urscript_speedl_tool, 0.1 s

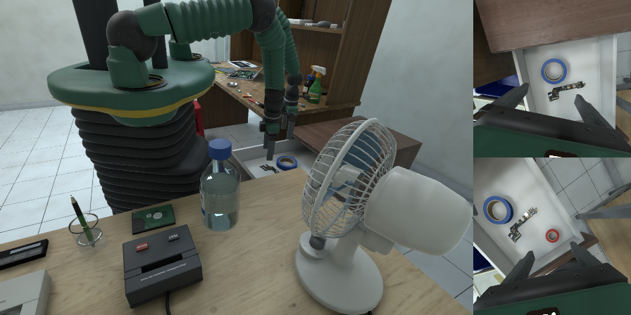R 152 510 868, 1 100 0, 5 0 -100, 86. L 268 509 1071, 0 100 0, 5 0 -100, 110. Base. Camera 1297, 2 53 85, 100 -4 0

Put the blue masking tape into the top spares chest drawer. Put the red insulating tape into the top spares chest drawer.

speedl(in_tool([0.000, 0.000, 0.000, 0.00, 0.00, 0.00]), a=5) # right
rq_move(56) # right
speedl(in_tool([0.000, 0.000, 0.000, 0.00, 0.00, 0.00]), a=5) # left
rq_move(0) # left
set_base([0.000, 0.000, 0.00])
